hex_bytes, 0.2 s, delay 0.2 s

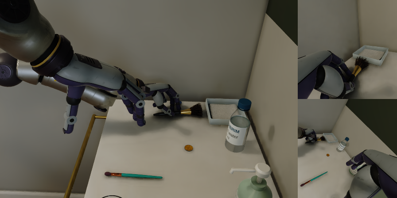R -85 327 409, 0 100 0, 92 0 38, 106, tips 16 -12 136, 28 115 137, 5 116 138, -18 116 134. L 83 591 778, 49 86 -16, -59 19 -79, 11, tips 20 -45 136, 25 -81 138, 6 -64 136, -11 -24 77. Camera 1360, 0 57 82, 100 0 0

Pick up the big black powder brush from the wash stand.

80080080080080080000080080080080080080080080080080080080080E7FA7E5800800800FFF800800800800800800800800800800800800
